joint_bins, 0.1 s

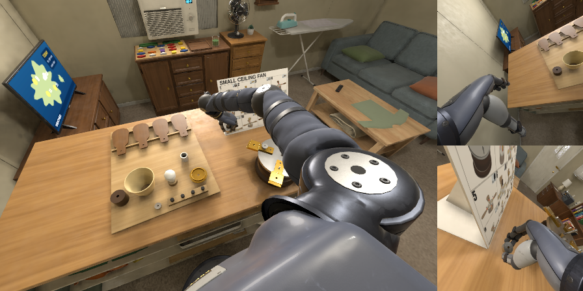R joints 73 38 -106 48 -111 86 -44, 565 -492 82, 0 -1 -100, -46 -89 0, 20, tips 15 28 124, 24 63 126, 6 63 126, -10 42 56, -22 42 51. L joints 67 93 -38 138 86 -82 47, 381 330 432, 0 0 -100, -100 0 0, 96, tips 15 12 123, 21 -106 124, 4 -106 125, -13 -107 122, -28 -104 102. Torso joints 866. Base. Head -40 50. Camera 109 -49 715, 49 -41 -77, -64 -77 0

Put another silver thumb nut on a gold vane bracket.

128 128 128 128 128 128 128 13 128 128 128 128 128 128 128 128 128 128 128 128 128 128 128 128 129 128 128 128 129 128 255 128 128 128 128 128 128 128 128 128 128 128 128 128 128 128 128 128 128 119 128 128
